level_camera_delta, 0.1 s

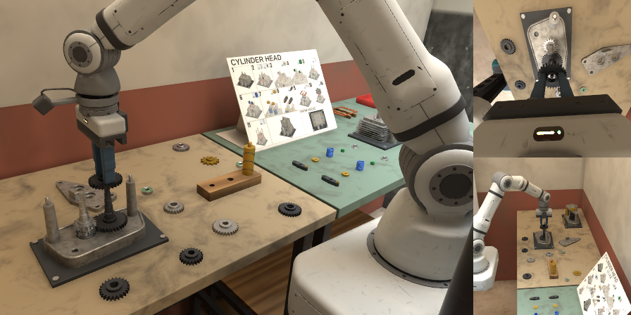R -225 347 649, 0 100 0, -63 0 78, 26. Base. Camera 496, 2 42 91, 100 -6 0

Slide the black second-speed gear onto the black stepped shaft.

R501538501500500500490 B500500500
